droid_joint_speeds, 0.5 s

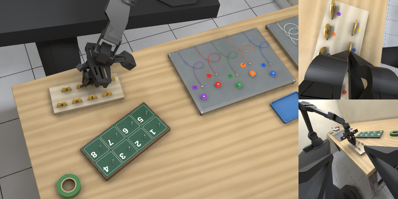R joints 27 0 148 123 58 33, 311 -180 187, 28 94 -20, 95 -30 -10, 66. L joints 41 33 94 29 38 113, 411 89 34, 4 -43 -90, -100 -7 -1, 1. Camera 1064 86 960, -51 16 -84, 23 97 5

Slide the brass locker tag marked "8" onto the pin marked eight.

[0.00, 0.00, 0.00, 0.00, 0.00, 0.00, 0.00, 0.01, -0.13, -0.14, -0.29, 0.23, 0.03, 1.00]
